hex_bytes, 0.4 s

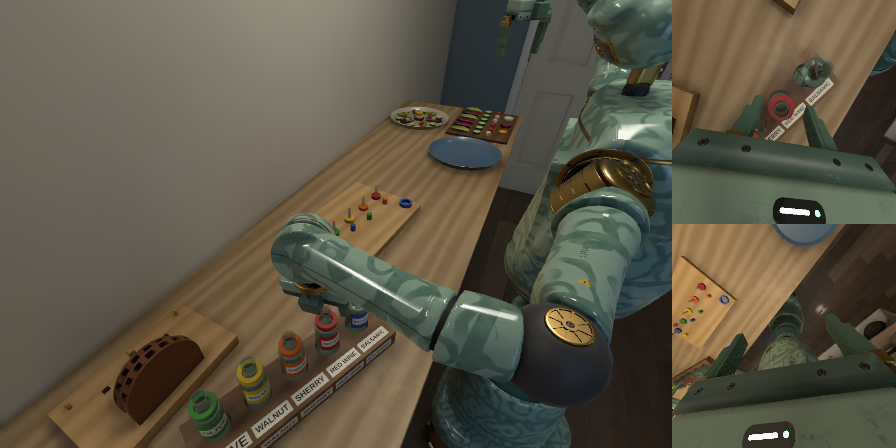R 496 191 1015, 0 100 0, 93 0 36, 110. L -29 489 393, 9 95 31, 95 1 -31, 56. Base. Camera 653, -1 61 79, 100 2 0

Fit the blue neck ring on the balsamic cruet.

800800800800800800000C2088A8418A07D063D7D4800800800
